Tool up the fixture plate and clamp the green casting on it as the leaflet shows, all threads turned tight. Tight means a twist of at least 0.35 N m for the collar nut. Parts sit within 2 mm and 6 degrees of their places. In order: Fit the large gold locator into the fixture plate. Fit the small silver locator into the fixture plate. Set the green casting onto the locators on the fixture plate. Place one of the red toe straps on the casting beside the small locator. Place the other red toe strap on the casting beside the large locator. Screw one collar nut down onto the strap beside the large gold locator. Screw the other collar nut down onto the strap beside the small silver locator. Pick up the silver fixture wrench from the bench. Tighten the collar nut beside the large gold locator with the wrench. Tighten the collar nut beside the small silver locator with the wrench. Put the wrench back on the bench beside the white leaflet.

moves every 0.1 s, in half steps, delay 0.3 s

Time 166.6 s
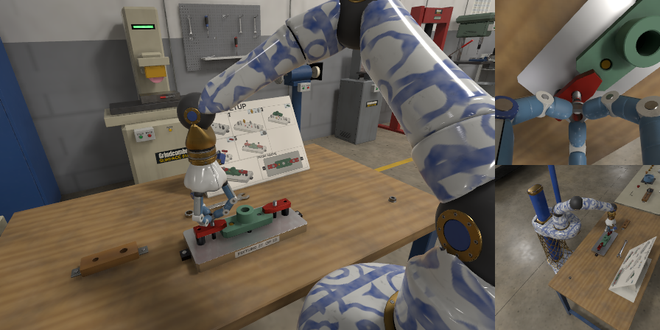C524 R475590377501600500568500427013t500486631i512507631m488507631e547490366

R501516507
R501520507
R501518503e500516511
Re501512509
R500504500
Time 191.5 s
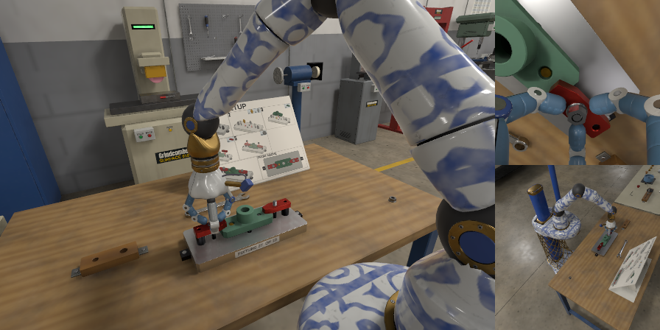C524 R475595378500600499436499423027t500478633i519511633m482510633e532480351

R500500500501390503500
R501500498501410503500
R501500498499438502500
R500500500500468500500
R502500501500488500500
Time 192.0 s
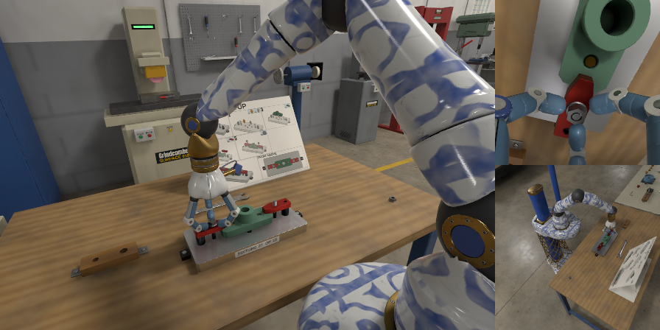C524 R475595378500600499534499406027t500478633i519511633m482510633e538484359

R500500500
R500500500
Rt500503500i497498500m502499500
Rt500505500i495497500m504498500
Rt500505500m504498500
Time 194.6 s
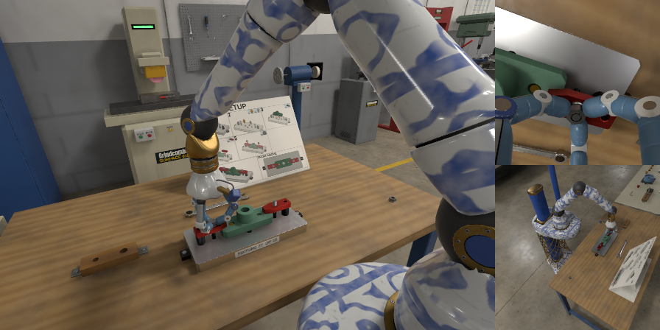C524 R475595378500600500401500484015t500484632i513507633m488509633e527478346

R503498499501616498500
R503498499501616498500
R503500499501616498500
R503500497501614498500
R503498497499616497500
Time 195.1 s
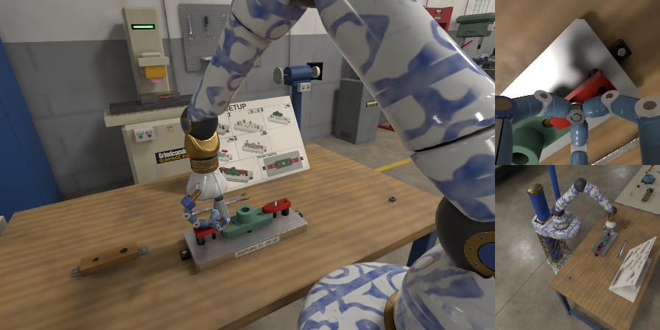C524 R475595379500600500438500578015t500484632i513507633m488509633e521477340

R503500497499616497500
R502500496501616498500
R502500496501616498500i484494488m511488489
R502500496499616497500
R501500498499616497500
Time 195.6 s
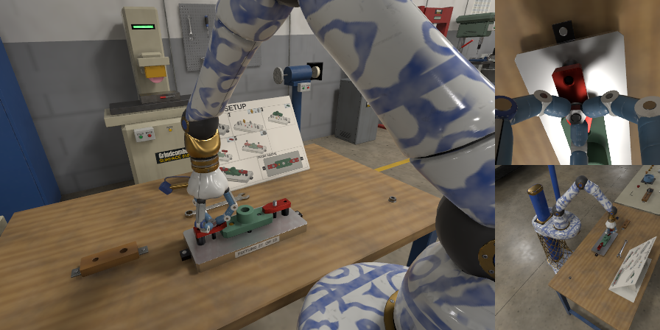C524 R475595379500600500528500596015t500484633i513507633m488509633e515478334

R501500498499616497500
R499500497499616497500
R499500497499614497500
R499500497499616497500
R498500499501612498500i484495489m511487489
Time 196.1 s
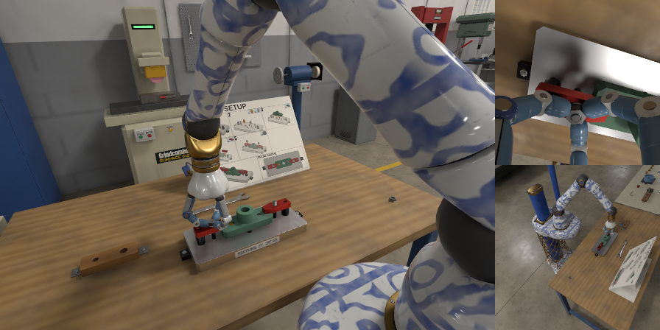C524 R475595379500600500599500512015t500484632i513507633m488509633e509479327

R498500499501590498500
R498500499499564497500
R498500499499534497500e486512486
hold
hold
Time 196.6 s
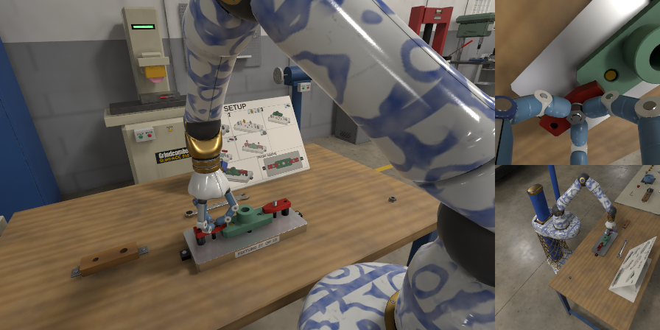C524 R475595379499600500570501429015t500484632i513507633m488509633e503482321

hold
Rt500508495i487496492m508490492
Rt500503499i495499498m503496498
Rt500499500i501500500m499500500e493504495
Rt500498500i501501500m499501500
Rt500497500i502501500m498501500
Rt500497500i503501500m496502500
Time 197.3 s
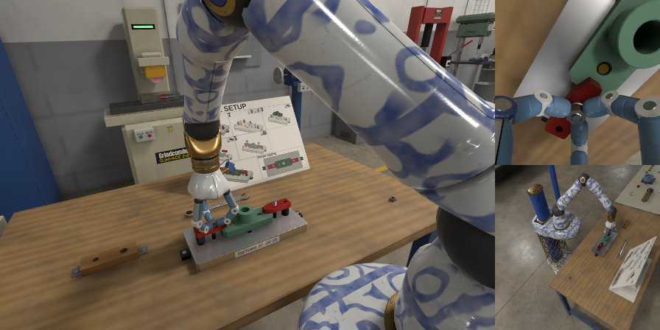C524 R475595378500600500553500415015t500484632i513507633m488509633e502484319

R500498500t500494500i507504500m492504500
Rt500492501i509505500m489504500
Rt500492501i509505500m488504500
Rt500498500i505503500m492502500
Rt500501500i501500500m499500500
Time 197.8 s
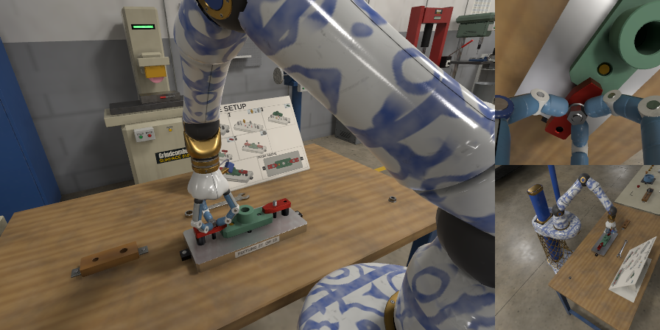C524 R475595379500600500553500415020t500480632i515509632m488510633e501484318

Rt500503500i498499500m502499500e495504496
R500496500
R500482500
R504466502
R515462500501492503500
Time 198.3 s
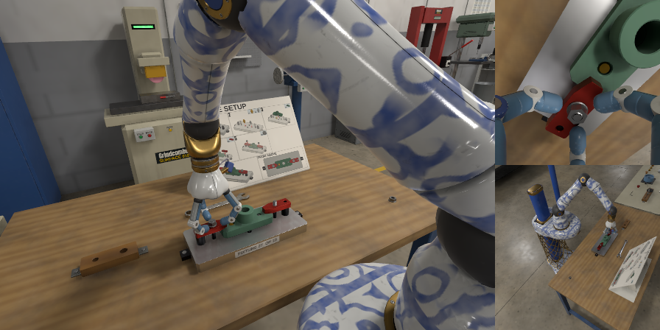C524 R475595378500600500553500415036t500475633i523513632m477513633e500484318

R531468498503480503500
R571478497514458508500
R607488499526436515500
R628496499536424513500
R630500504539420505500
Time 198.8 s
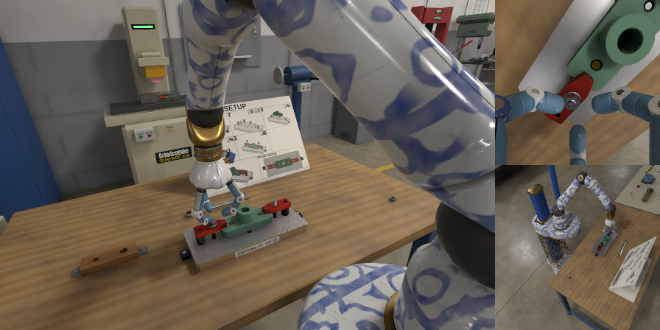C524 R478587378499600501559501419032t500476633i521512632m479512633e505479316

R628504510532420491500
R629506517524420478500
R627508522514420471500
R626510526509420467500
R625514532507422466500
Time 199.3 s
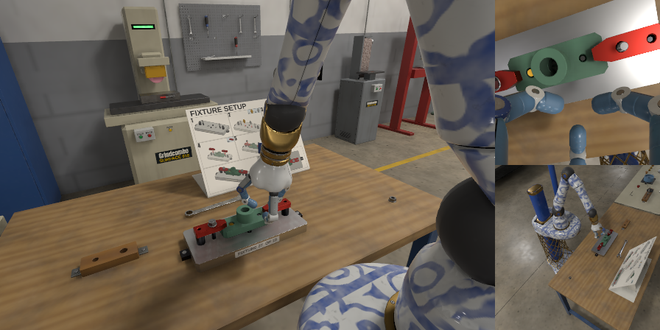C524 R509586380485596523595521476032t500476633i521512632m479512632e535463318

R623514538509422467500
R623516542514422467500
R622516544516422466500
R621516548518426462500
R619518553518428462500
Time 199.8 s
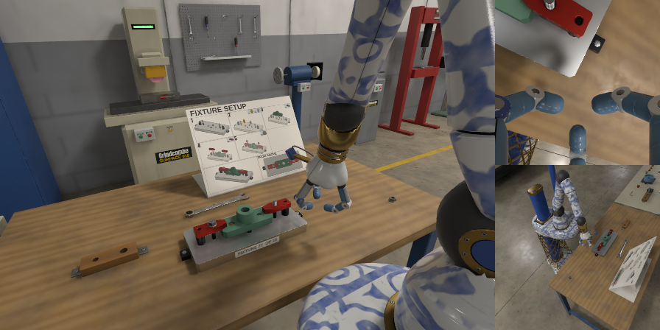C524 R543589388494596526589493546032t500476633i521512632m479512632e548461325

R615518556505426463500
R615518563486426466500
R611520567466426477500
R613522573453428487500
R607524570455432494500
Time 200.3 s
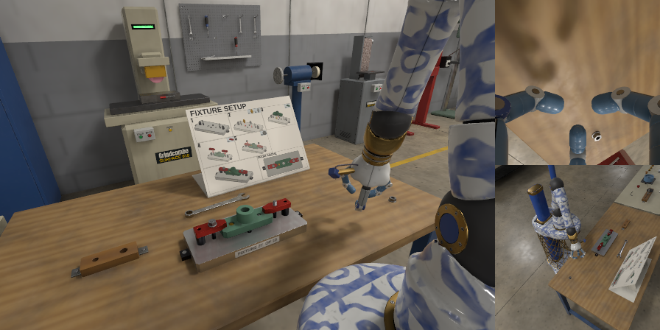C524 R571593400503593537540465585032t500476633i521512632m479512632e566465337

R594526567465436501500
R566526549480454502500
R542522530493472501500
R516512513500488500500
hold
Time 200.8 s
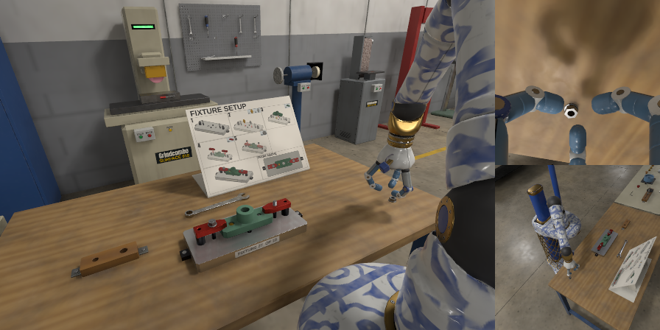C524 R602600418501600504468497595032t500476633i521512632m479512632e584483357

hold
R500498500
R500498500500500500500
hold
R502510501500504500500
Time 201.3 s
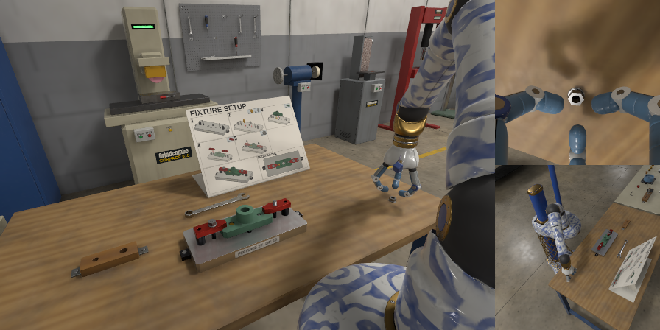C524 R607603422500600500456500590032t500476633i521512632m479512632e589490361

R504528502500514500500
R504538502500516500500
R500534500500510500500
R500520500
R500510500
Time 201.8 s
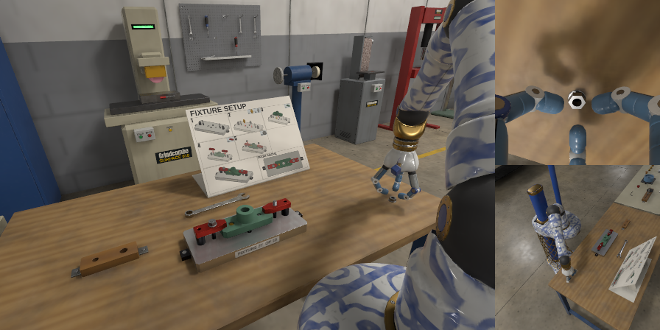C524 R608607422500600500462500592032t500476633i521512632m479512632e589491362

R500502500
hold
hold
hold
hold
R501500498
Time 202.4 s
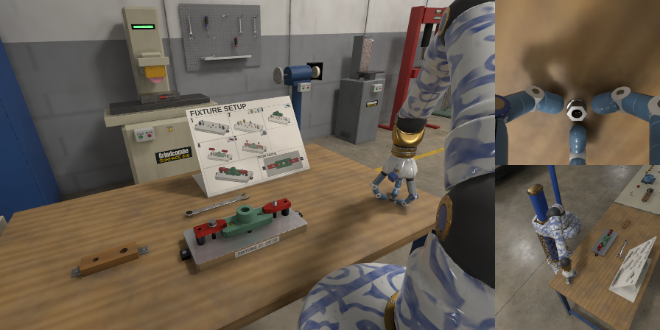C524 R608611423500600500464500593032t500476633i521512632m479512632e589494364

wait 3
Rt500504499i496497500m505497500
R498502499t500510499i491495500m509494500
R498504499t500511500i490494500m510494500
Rt500502500i498499500m501499500
R500502500t500500499i497498498m503498498
Rt500502497i493496495m507496495
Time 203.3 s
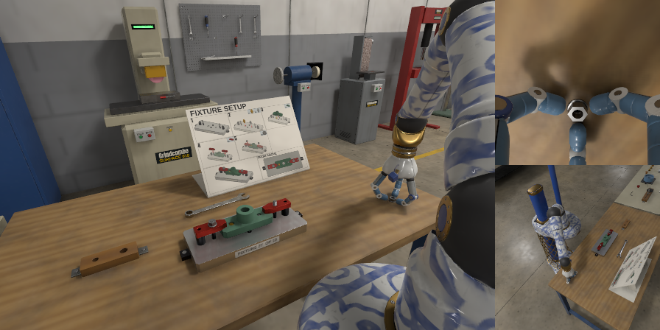C524 R608611422500600500464500593024t500480632i518510633m483510633e589494364

Rt500505496i491495494m509495494
hold
hold
hold
hold
